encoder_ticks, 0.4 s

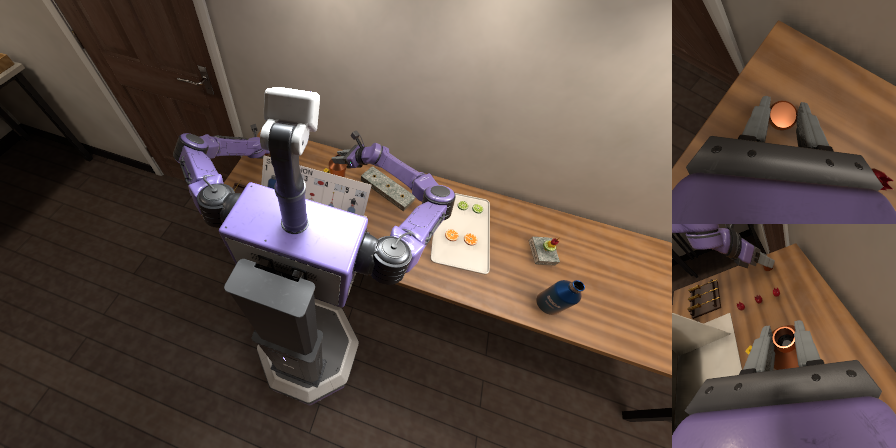R joints 79 25 81 76 120 32 -62, 598 68 163, 20 81 -56, 97 -25 0, 31. L joints 81 55 58 75 24 35 81, 648 456 28, 65 24 -72, 34 -94 0, 38. Torso joints 833. Base. Camera -336 -223 1204, 51 15 -85, 33 -94 3
2950,2327,2966,2914,3410,2407,1345,31,2975,2669,2710,2901,2323,2443,2971,38,833,0,0,2048

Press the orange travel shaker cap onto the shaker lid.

2950,2325,2966,2911,3411,2412,1346,49,2974,2668,2710,2899,2323,2442,2972,28,834,0,0,2048
